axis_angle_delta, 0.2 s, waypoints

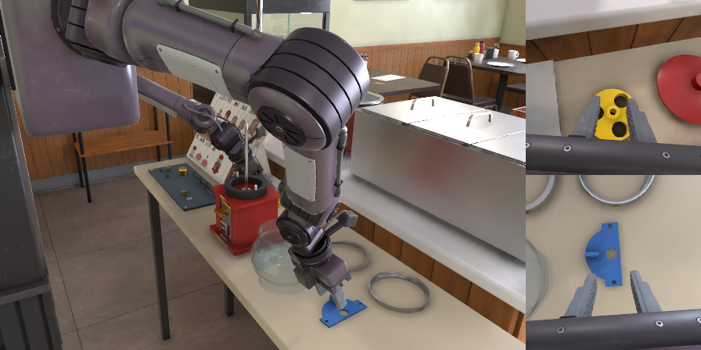R 411 -302 67, 41 4 -91, 10 -100 0, 41. L 580 212 64, 61 -19 -77, -29 -96 0, 32. Base. Camera -65 -845 618, 47 79 -39, 86 -50 1

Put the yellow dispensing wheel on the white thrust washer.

right position: 0.0 0.0 0.0
left position: 0.1 0.0 0.0; rotation: 0.24 -0.96 -0.13 0.3
base: 0.0 0.0 0.0
